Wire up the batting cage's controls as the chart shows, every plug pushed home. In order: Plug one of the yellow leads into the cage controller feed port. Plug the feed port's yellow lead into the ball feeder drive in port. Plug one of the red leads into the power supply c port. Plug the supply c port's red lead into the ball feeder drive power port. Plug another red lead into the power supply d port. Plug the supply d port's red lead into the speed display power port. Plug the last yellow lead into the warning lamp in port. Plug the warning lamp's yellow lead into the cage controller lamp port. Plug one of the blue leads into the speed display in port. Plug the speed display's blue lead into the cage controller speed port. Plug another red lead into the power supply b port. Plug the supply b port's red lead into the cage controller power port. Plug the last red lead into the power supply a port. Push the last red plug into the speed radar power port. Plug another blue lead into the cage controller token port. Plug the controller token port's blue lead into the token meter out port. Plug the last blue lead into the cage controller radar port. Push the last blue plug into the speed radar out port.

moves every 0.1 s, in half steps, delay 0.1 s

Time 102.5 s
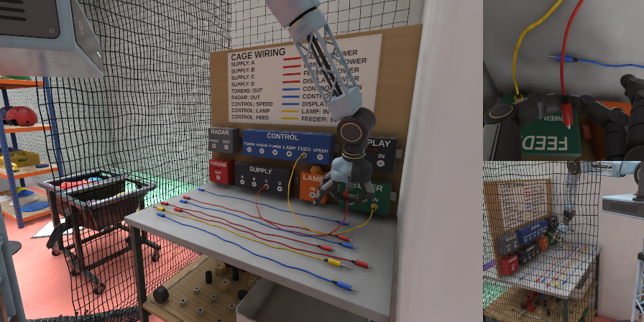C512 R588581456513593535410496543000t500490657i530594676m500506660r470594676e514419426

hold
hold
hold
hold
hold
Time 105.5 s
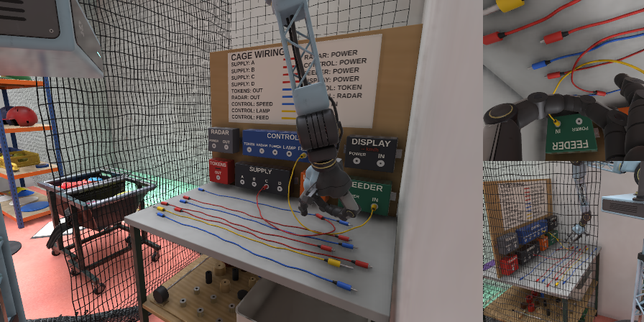C512 R565578423533589531439495579000t500490656i530584680m500506659r470584680e512407425

R479504481500518500500t500497500i500496501m500501499r500496501
R479504481499520502500t500497501i500512496m500502500r500512496
R477504480499520502500i500521493m500502500r500521493
R478504483499520502500t500502498i500524491m500495496r500523491
R478504483499520502500t500512492i500516492m500481486r500516492
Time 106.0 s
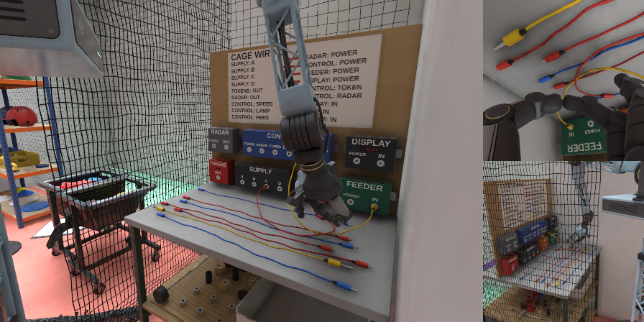C512 R560580418537589525454494588000t500486656i530594677m500509659r470594676e509408428

R478504485499520502500t500519486i500506497m500471475r500506497
R478504485499520504500t500515490i500494503m500477482r500492504
R478504485499518504500t500511493i500491504m500482487r500491504
R480504485499518504500t500507496i500491504m500487492r500491504
R477506486499518504500t500503498i500491504m500493496r500491504
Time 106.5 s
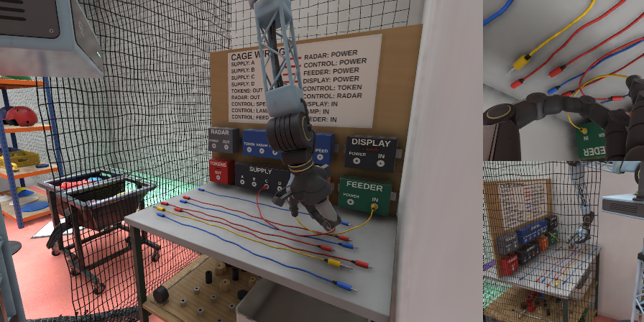C512 R555580414539590519468494595000t500489654i530599675m500505656r470597675e507408430

R476506488498520506500t500499500i500491504m500498499r500491504
R476506488498520506500t500496501i500491503m500504502r500491503
R479504487498518506500t500495502i500498500m500506503r500499500
R479506487500518506500i500510496r500511495
R481504488500518506500t500494502i500538478m500507502r500539478
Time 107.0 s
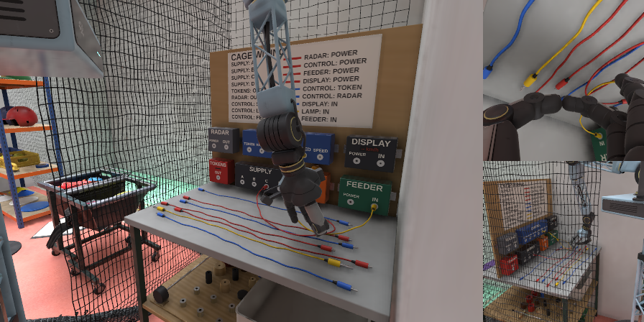C512 R549582410537592511485494599001t500485655i530587679m500509658r470586679e505407432

R479506487500520506500t500499502m500501502
R478506489500520506500t500501501m500500501
R478506489500518506500m500498500
R481506488500518506500t500503500m500497499
R480508490500518506500m500496500
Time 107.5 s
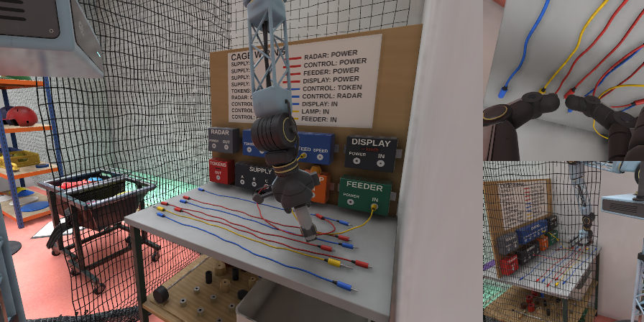C512 R544583407534594505503493600006t500483657i530624658m500512661r470624658e506406431

R480510491502518507500t500503501
R479510493501518509500t500503500
R482512492501518509500t500503500m500498500
R483512495502518507500t500504500
R480514496502518507500t500504500
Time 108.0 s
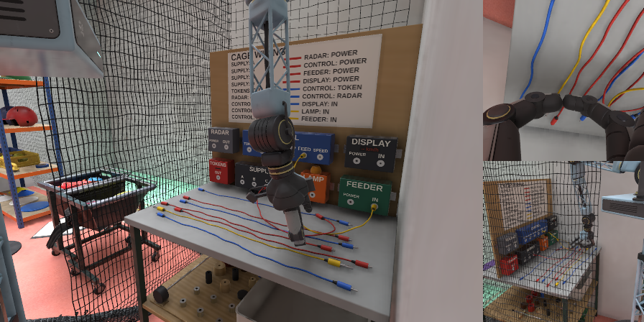C512 R538586405528596501519493598000t500486658i530624657m500509661r470624657e509406428

R474518496501512504500t500506496i500499501m500489493r500498502
R470522495501506503500t500503497i500493506m500492495r500493506
R478516497t500500499i500492507m500496498
Rt500499500i500492507m500497499r500492506
Ri500496503m500498499r500492506
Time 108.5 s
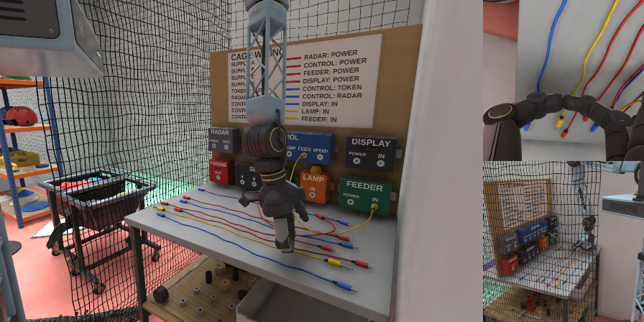C512 R532590404525597500529493596000t500488657i530619662m500507660r470619662e510410428

Ri500499501r500493505
R500496500
R500474500t500498500i500503498m500502499r500501499
R500452500500498500500t500493500i500506495m500509500r500509493
R503440505497488503500t500490501m500513500r500513490
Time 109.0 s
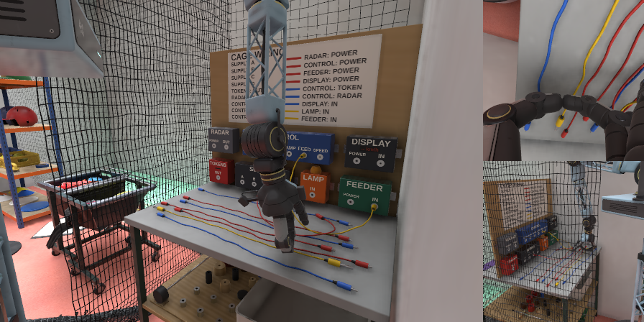C512 R532587404525597500528493596000t500486657i530617664m500509660r470612667e509405427

R505444510494476506500t500491500i500505496r500511491
R515448519494468506500t500495500i500505496m500507500r500506495
R523452528494464506500m500503500
R526454538494462506500m500501500
R529456541492462506500i500502498
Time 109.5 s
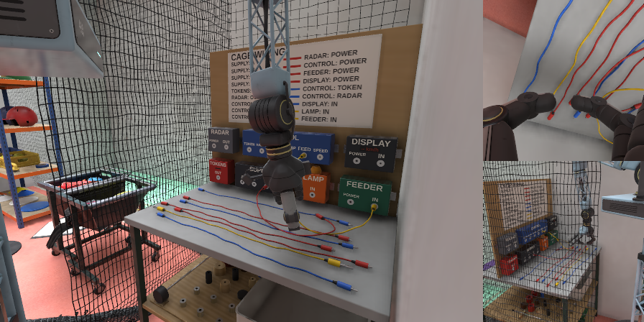C512 R535575408521598501508497600021t500477657i530623658m500521660r470625657e506393423

R529460541492462506500
R529460541494464505500
R529462541496464505500t500501500
R529464541497462503500
R531468541497462503500i500503497
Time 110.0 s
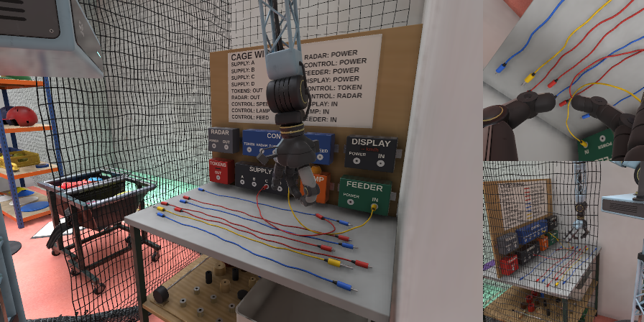C512 R542564418516599501474503597021t500477658i530623659m500521660r470625657e506382416

R530472543497462501500
R532476544499462502500
R532480546499460502500
R532486544501462503500
R532490544501462503500
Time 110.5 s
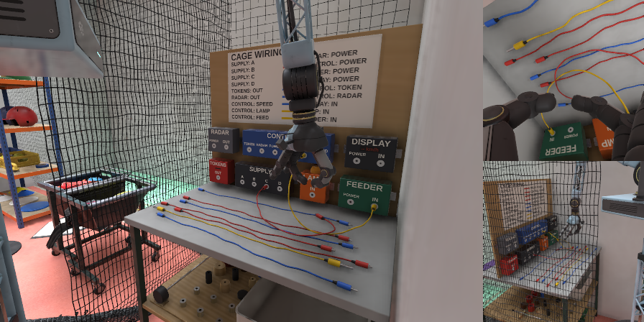C512 R550557430513599504442504581020t500477658i530622659m500521660r470625657e512379404

R532494544503462503500
R532498544503462503500
R531504541503462503500
R529510543503462503500
R525516539505464504500
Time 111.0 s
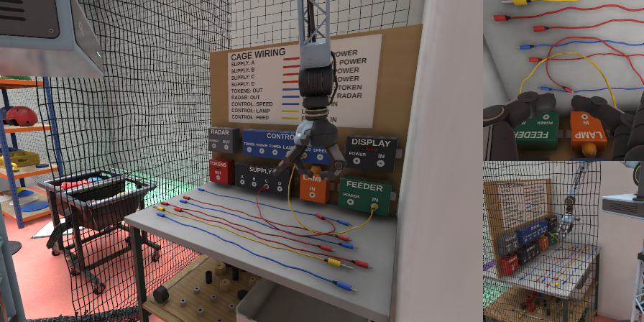C512 R557556441508599509418502557020t500477657i530622659m500521660r470625657e523385388

R525520535505464504500
R523524528503466505500
R519528525503468505500
R516532524503470503500
R512534521503470503500
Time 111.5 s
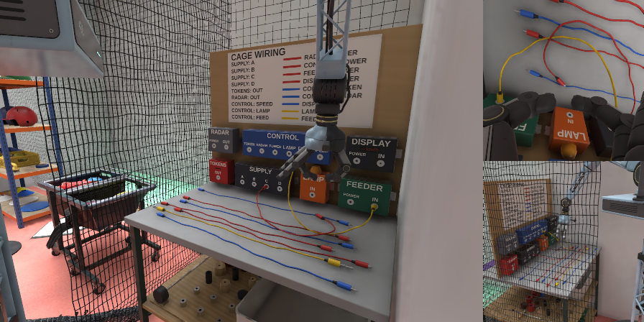C512 R563561450500599513404496528020t500477657i530622659m500521660r470625657e533401377

R512544521503476503500
R517558524501484503500
R520572529
R519576533
R516568528501500498500
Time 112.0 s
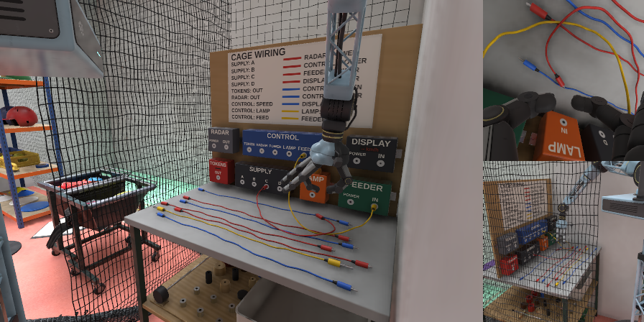C512 R567574457494599514401493510020t500477658i530622659m500521660r470625657e538420376

R512552521
R507530511
hold
hold
R500498500
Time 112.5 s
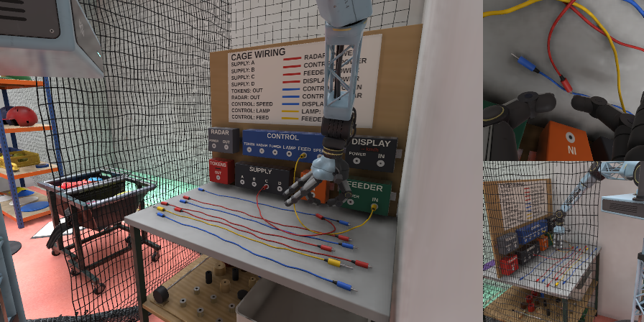C512 R570586461495599514401494510020t500477658i530622659m500521660r470625657e538432381

R500500500500498500500t500501500i500502498m500498500
R501504498500490500500m500497499r500499501
R502508494500482500500t500508496i500499500m500487493r500495504
R503512490500474500500t500500501i500503497m500499500r500499500
R504512489500470500500t500506497i500502498m500491496r500497502
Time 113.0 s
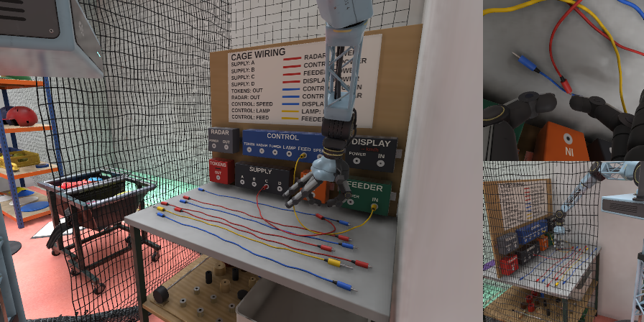C512 R570587461494599514400494503014t500480657i530620661m500516658r470623658e539434380

R502514486500468500500t500498502i500505496m500505504r500503498
R502516488502466501500i500505496
R502516488500466500500
R502516488500468500500i500503497
R501514490501468498500
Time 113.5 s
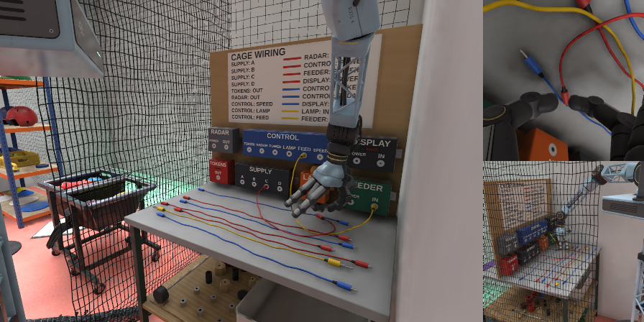C512 R570591457490599512404493474014t500480658i530623659m500517660r470625657e540441375

R503514490501470498500
R500516492500476500500
R500520494500484500500
R501528496500492500500
R501532498
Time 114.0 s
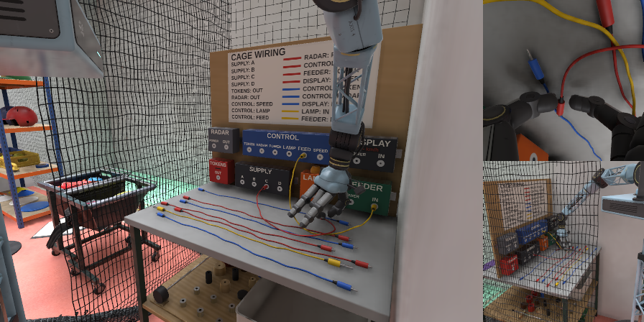C512 R571595455488599510412494452015t500480658i530624657m500518660r470625657e540447373

R500522500
R500508500
hold
Rt500498502
Rt500500502m500498500
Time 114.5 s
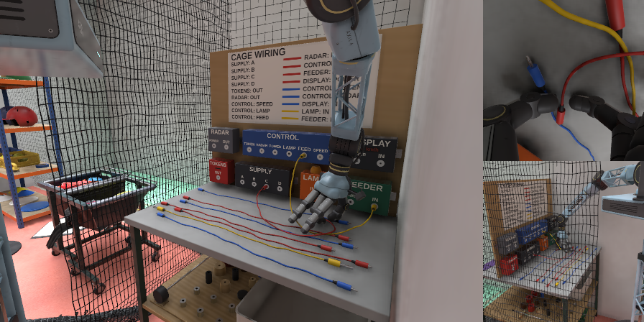C512 R571598455488599510413494451014t500481657i530624657m500518660r470625657e540450374

Rt500504502m500495500
Rt500504501m500495500
Rt500499501m500495500
Rm500495500
Rm500495500
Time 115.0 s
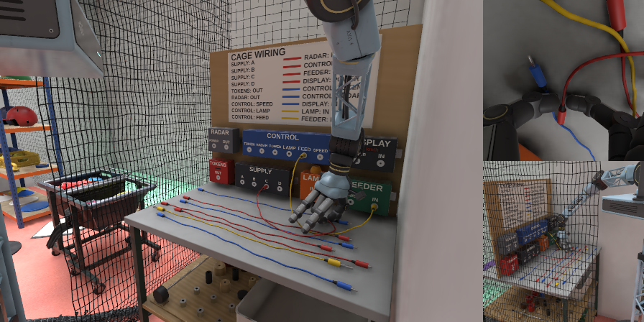C512 R571598455488599510413494451007t500482657i530624657m500512660r470625657e540450374

Rm500495500
Rm500495500
Rm500495500
Rt500501501m500498499
R498502499t500504500i500497503m500495497r500498502
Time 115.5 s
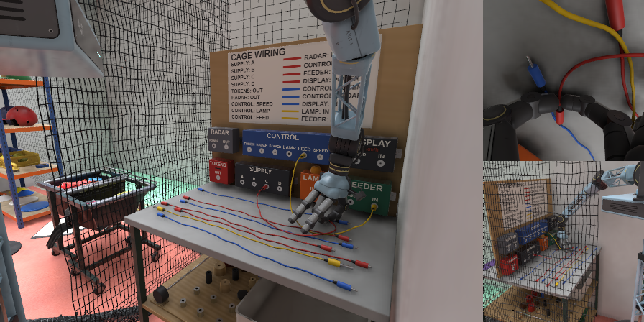C512 R571598455488599510413494451000t500482657i530624657m500505660r470625657e540450374

R497490497t500507498i500493506m500491494r500494505
R495476494t500508497i500493506m500489493r500491508
R491472482500504500500i500492506r500492506
R484478472500508500500t500507497i500492506r500492506
R480492464499508502500i500492506m500489493r500492506
